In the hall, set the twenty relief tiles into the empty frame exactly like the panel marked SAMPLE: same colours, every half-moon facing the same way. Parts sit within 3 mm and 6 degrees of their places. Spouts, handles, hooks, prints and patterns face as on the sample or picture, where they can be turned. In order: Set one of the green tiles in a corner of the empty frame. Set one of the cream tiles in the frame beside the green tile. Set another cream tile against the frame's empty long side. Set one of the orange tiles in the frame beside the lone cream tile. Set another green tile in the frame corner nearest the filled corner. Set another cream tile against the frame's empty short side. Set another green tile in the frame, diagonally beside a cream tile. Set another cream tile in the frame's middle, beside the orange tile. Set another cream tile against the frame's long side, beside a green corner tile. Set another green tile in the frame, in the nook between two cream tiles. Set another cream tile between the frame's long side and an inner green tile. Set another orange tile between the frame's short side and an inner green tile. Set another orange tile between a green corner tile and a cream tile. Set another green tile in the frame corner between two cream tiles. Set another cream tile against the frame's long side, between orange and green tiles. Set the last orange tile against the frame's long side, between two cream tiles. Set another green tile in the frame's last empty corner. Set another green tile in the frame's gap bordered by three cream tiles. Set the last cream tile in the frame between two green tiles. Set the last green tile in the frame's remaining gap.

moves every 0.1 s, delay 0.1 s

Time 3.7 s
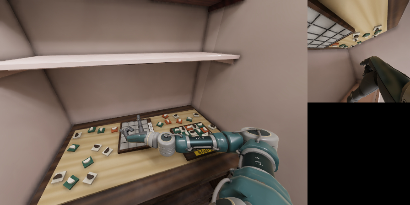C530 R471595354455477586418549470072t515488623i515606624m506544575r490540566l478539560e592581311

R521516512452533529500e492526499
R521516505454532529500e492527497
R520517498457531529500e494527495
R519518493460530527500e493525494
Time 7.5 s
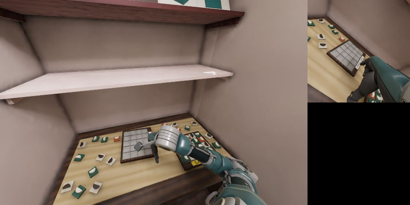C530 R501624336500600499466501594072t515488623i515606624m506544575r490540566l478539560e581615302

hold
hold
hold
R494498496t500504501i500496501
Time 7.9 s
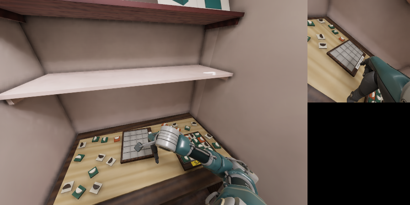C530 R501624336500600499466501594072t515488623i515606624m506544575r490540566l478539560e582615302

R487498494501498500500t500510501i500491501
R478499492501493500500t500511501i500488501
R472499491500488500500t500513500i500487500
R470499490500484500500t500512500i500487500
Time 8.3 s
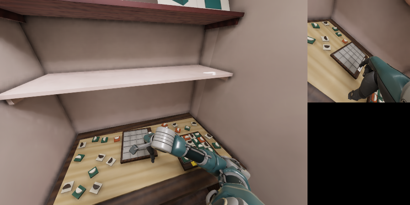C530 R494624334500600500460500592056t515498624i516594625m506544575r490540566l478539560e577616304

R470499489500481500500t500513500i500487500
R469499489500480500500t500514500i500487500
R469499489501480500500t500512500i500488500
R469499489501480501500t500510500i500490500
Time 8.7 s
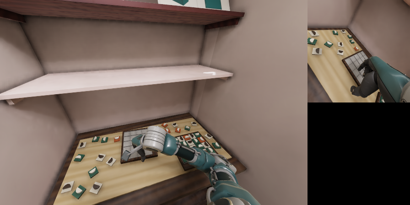C530 R482624330500600500437501577031t515515624i516577625m506544575r490540566l478539560e569618309

R470499489500480501500t500508500i500496500
R470499489500481500500t500502500i500497500
R470499489500481500500t500503500i499498500
R469499489500480501500t500506499i500492499m500500499r500500499l501500499
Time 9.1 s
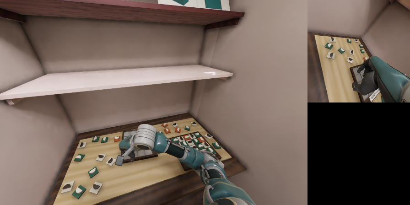C530 R469624326501600500417501556020t515522624i516571625m506544575r490540566l478539560e560619313

R470499489500480501500t500501500i500499500m500500499
R470499490501481500500t501507499i501493499
R470499490501481500500t500498500i500503500m500500501
R470500489500480501500
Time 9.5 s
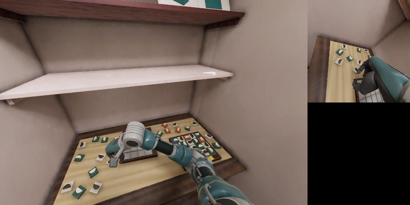C530 R456624322501600500405501530012t516528624i516565625m506544574r490540566l479539559e550619316

R470501489500480501500i499504501
R470501489500481500500
R470502489501481500500
R470504490501481501500r500500501
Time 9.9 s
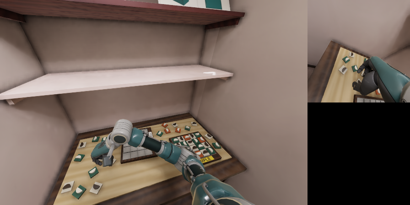C530 R444624318500600500400500502017t515524624i515570626m506544575r490540566l479539559e538619318

R471505490500481501500
R471507490500481500500
R471508490500480500500
R471510490501480501500
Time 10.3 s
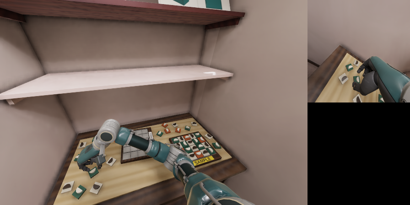C530 R432627314500600500404500473017t515524624i515570626m506544575r490540566l479539559e526617319

R472512490501481501500
R473514490500481500500
R474515490500481500500
R475517491501480500500
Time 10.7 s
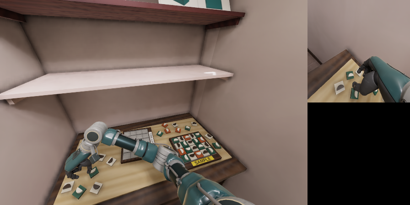C530 R420633310500600499415500447017t515524624i515570626m506544575r490540566l479539559e514616318

R477518492501480501500
R478521492500481501500
R480523493500481500500
R483525493501481500500
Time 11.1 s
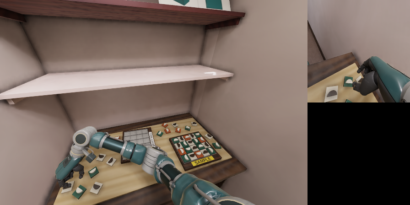C530 R411641307500600499434499425017t515524624i515570626m506544575r490540566l479539559e503614315

R485526494501481501500
R489528496501482501500
R492528497501485500500
R496524498501489500500
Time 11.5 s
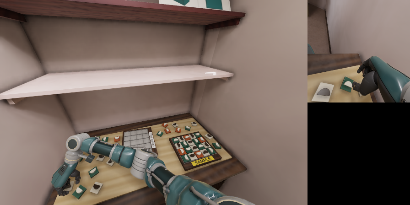C530 R405653305500600499456499410017t515524624i515570626m506544575r490540566l479539559e492611310

R499517498500494500500
R500508498500497500500
hold
R500500499
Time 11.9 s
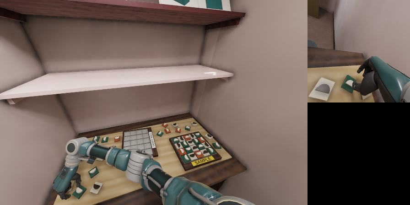C530 R404659305500600499464499407017t515524624i515570626m506544575r490540566l479539559e487610308

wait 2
R501503501
R501507502501501500500
R501509503
R501509504
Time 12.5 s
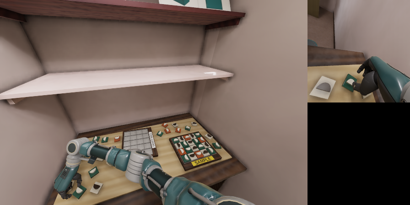C530 R405660306500600500463500407017t515524624i515570626m506544575r490540566l479539559e487610307

R501509504
R501508503
R501505501
hold
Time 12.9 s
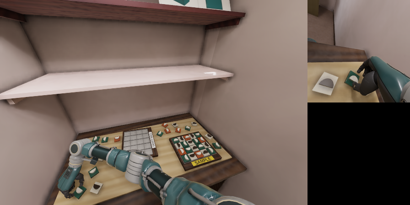C530 R405665308500600500463500407017t515524624i515570626m506544575r490540566l479539559e487611307

hold
hold
hold
R500499498
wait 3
R500504498t500504501i500494500
R500508498
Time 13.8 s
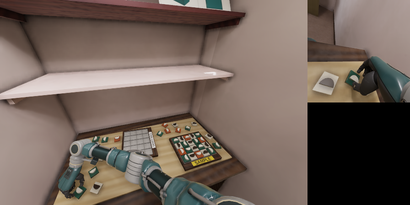C530 R405665308500600500463500407017t515524624i515569626m506544575r490540566l479539559e487611307

R500508498t500504500i500494500
R500504499t500506500i501493500
Ri501494500
Rt500500499i501493500
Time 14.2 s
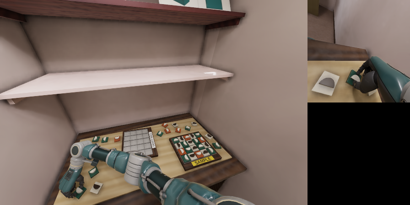C530 R405667308500600500463500407009t515529625i516562626m506544575r490540566l479539559e486611306

Rt500499499i501493499
Rt500506498i500495498m500500499r500500499
R501500500t501513498i501492497m500500497r500501498l500500499
R501495500501501500500t501517496i501489495r500500497l500500497
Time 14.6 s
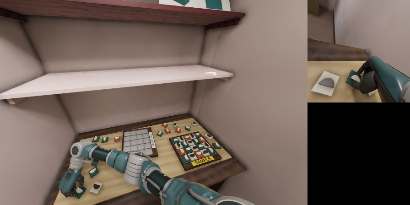C530 R405668308500600500463500407007t515529624i516558626m506544574r490540566l479539559e486611306

R502487500501502500500t501515497i502488496m500500497r500500497
R507476504500507500500t501513496m500500497r500500497l501501497
R514468511500512500500m500500497r500500497
R526472522500516500500m500500497r500500497l501501498
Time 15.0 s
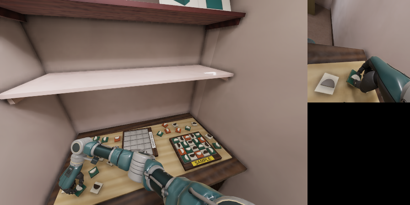C530 R407661310500600501457501410005t515532624i516559626m506544570r490540562l479540556e490612308

R534480530499519500500
R539490535499520500500t501512497i502486495m500500497r500500497l500500498
R539496536499520500500
R539500536500519499500m500500497r500501497l500500498
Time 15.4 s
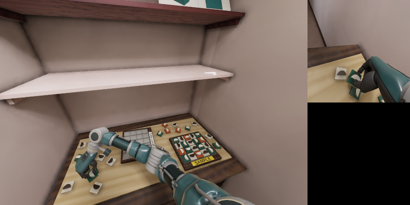C530 R421653323500600500434500425005t515531624i516559626m506544567r490540559l479540553e507615316

R539500536500519499500
R539500536500519500500m500500497l500501499
R540500536500520500500
R540500536500520500500m500501498r499501499l500501499
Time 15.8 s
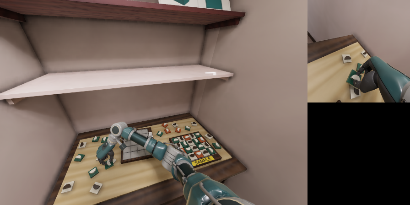C530 R437654339500600500416500446005t515531625i516559626m506544564r490541557l479541552e525617319

R538502536500519500500
R535506533500517500500e530496501
R529511527500515499500r500502499
R517513515500511499500
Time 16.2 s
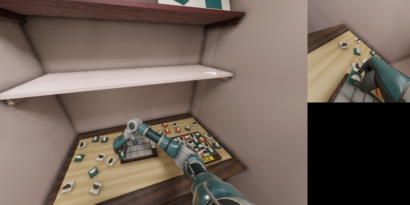C530 R452656354500600500404500471006t515531625i516559626m506545563r490542556l478542551e540617319

R506513504500506500500
R500507499
R500503499501501500500
hold
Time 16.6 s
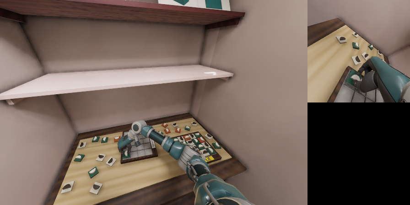C530 R455660356500600500402500479006t515531625i516559626m506545563r490543556l478542551e544618318

R500499498
R500499498
R501501498
R501503498
R501505498500499500500
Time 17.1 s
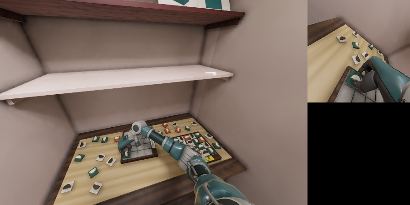C530 R456661356501600500402501479006t515531625i516559626m506545563r490543556l478542551e544618318

R500505498
R500505498500500500500
R500504499
R500503499
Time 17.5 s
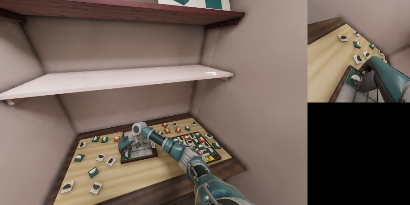C530 R456663356500600500402500478006t515531625i516559626m506545563r490543556l478542551e544619317

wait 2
Rt501506498i501493498
R500499498t500499500i500499500
R500498498i500501500
R500497499t500499500i500502500
R500492499t500498500
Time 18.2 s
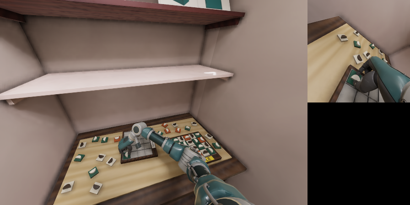C530 R456663356501600500402501479008t515530625i515560626m506545563r490543556l478542551e544619317

R498487497t500497500i499502500
R487484490t500493500i499509500m500499504r500498504l500499503
R474484482500499500500t500488500i499514500
R463489475i500512499m500499508r500498507l501498506
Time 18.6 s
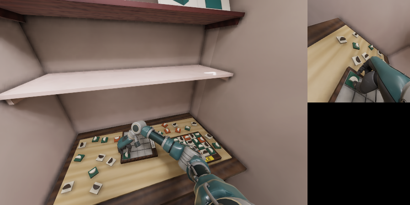C530 R454659355500600500402500479013t514526625i515564626m506545563r490543556l478541551e543618318

R458495472500499500500t500495499m500500505r500500504
R456498471500498500500m500500506r500500504l500500503
R456499470m500500504r500500502l500500502
R456499470r500500502l500500502
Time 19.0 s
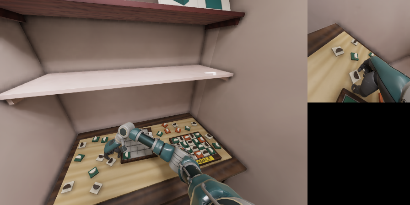C530 R437656344501600500403501477027t514517624i515576625m506544571r490541563l479539557e532620318

R456499470500499501500r500500502
R456498471501498501500
R456499471r500499501
R456499471500499500500
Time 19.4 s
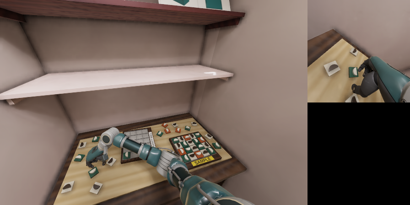C530 R419656332501600500403500475027t515518624i515576625m506544574r490541565l478539559e517621315

R456500470500499500500
R456500471500499501500
R457502471500498501500
R461508474
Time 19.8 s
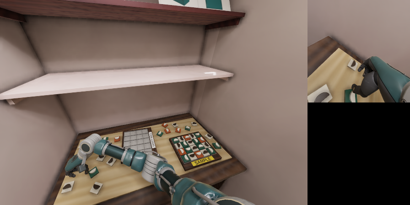C530 R401657320501600500404500473027t515518624i515576625m506544574r490540566l478539559e501619309

R468514477
R481515486
R492513494
R499509498
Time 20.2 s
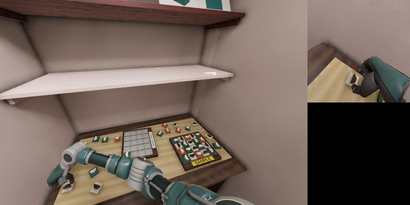C530 R388662312500600500404500472027t515518624i515576625m506544574r490540566l478539559e489617303

hold
hold
hold
R501506500t500502500i500498500
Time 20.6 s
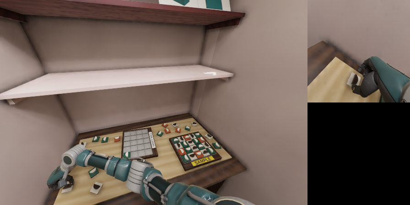C530 R387664311500600500404500472027t515518624i515576625m506544574r490540566l478539559e488617302

R501513500501499500500t500504500i500496500e500498502
R501512499i500496500e500496504
R500505500t500503500i500496500e500495505
R500501499t500503500i500496500
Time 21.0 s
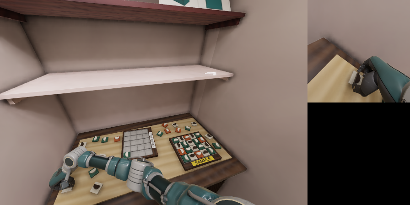C530 R387668312500600500404500471022t515521624i515572625m506544574r490540566l478539559e489617303

Ri500496500
Rt500503500i500496500
hold
R501499499t501506499i501493498m500500497r500500498l501500498
R501494499t501508499i501492498r500500497
R502487499t501510498i501491498m500500497r500500497l501501497
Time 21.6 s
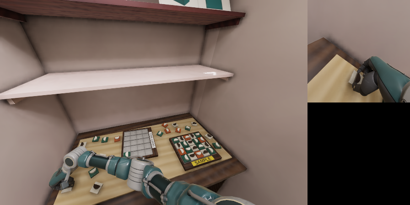C530 R387668312500600500404500471019t515522624i515569625m506544573r490540565l479539559e489616304

R508475502m500500497r500500497
R517468508500501500500m500500497r500500497l500500498
R530471516m500500497r500500497l500500498
R540480521501501500500
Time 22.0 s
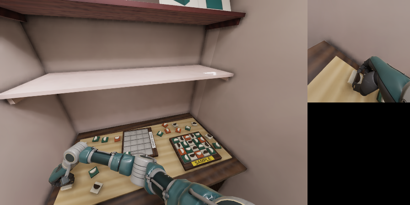C530 R391659314500600501404500472018t515523624i515569625m507544569r490540562l479540556e493615308

R547490524m500500497r500501497l500501498
R548496524501501500500
R548500525
R548500524500501499500m500501497r500501498l500501498
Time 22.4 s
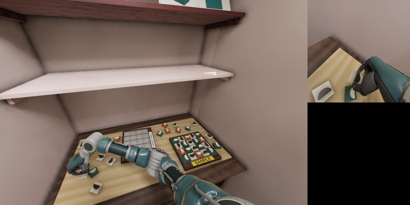C530 R408653324499600502404500473018t515523624i515569625m507544566r490541558l478541553e510618315

R548500525501502499500
R547500525
R547500525r499501499
R548500525501501499500
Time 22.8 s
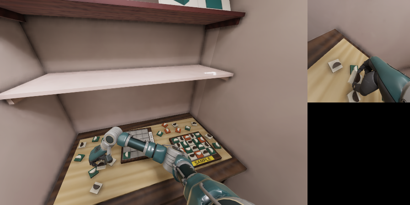C530 R428653335500600503403500475019t515523624i515569625m507545563r490542557l478542551e528618319

R548501525
R547500525501501500500
R547500525501501500500
R547502525501502499500
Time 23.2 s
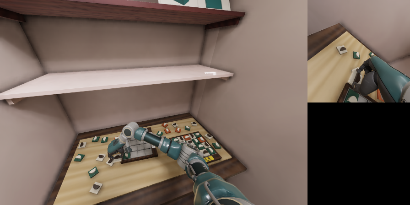C530 R448654346500600504403501476019t515523624i515569625m507545563r490542556l478542551e544616320

R543506522e531489498
R536511518
R521513511
R507514503
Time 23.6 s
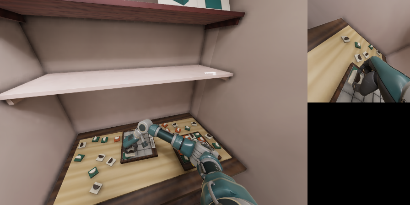C530 R466656356500600505402501478019t515523624i515569625m507545563r490542556l478542551e557612319

R499508499
R499503498
hold
hold
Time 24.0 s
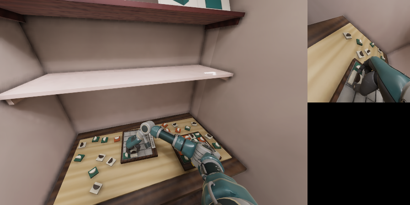C530 R468660357500600505402502478019t515523624i515569625m507545563r490542556l478542551e558613318

R500501499501499500500
R500503500
R500505499500499500500
R500505499
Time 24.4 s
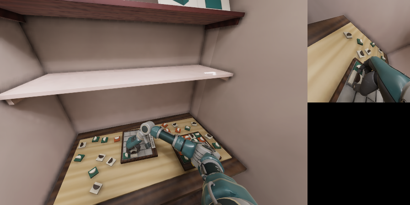C530 R468661358500600506403502477019t515523624i515569625m507545563r490542556l478542551e558613318

R500504498
R500503499t499508498r500501500
R500502499
hold
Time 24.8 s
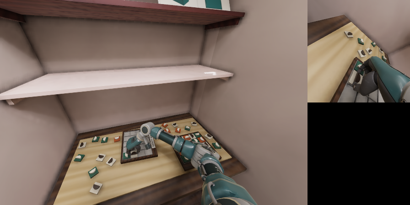C530 R468663357500600505403502477019t514523624i515569625m507545563r490543556l478542551e557614318

hold
Rt500506499i501493499
R500499499t500502500i500498500
R500498499t500499500i500501500
R500496499t500499500i500501500
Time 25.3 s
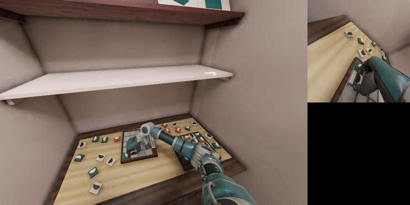C530 R468663358500600505403501477019t514523624i515570625m507545563r490543556l478542551e557614318

R500492498t500498500i500502500
R497487498t500497500i500502500
R485485498500503500500t500496500i500504500m500499503r500499502l500499501
R470485499499505500500i500504500m500499507r500500504l500500503
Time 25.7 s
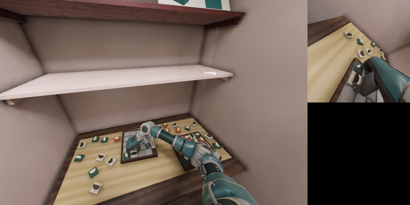C530 R468661357500600505403502477023t514521624i515572625m507545563r490543556l478542551e557613318

R458490498499508500500m500498507r500499504l500499504
R453494498499509501500t501499501m500500506r500497504
R453498498499510501500m500500505r500498504l501497504
R453498499499511500500r500498504l501498503
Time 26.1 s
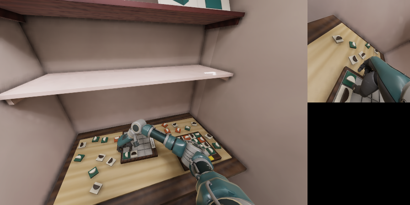C530 R453657357501600503401501487027t514518624i515576626m507543570r490541561l478541555e545615320

R453499499499511500500r500500502l501499503
R452499498499510501500r500500502
R453500498500510501500l500500502
R454502498500510501500
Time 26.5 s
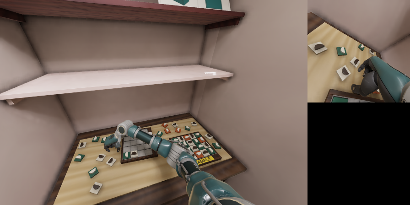C530 R433657357501600501400501502027t515518625i515576626m507543574r490540565l479539558e528616321

R457507499500509501500
R463513499500507501500
R477516498500504500500r500500501
R491514498500502500500
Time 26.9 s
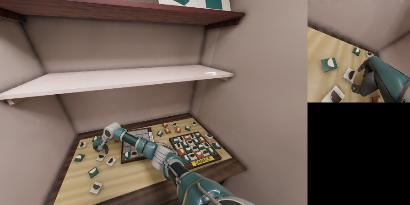C530 R415660357500600500401500515027t515518625i515576626m507543574r490540565l478539560e512615318

R499508499
hold
hold
hold
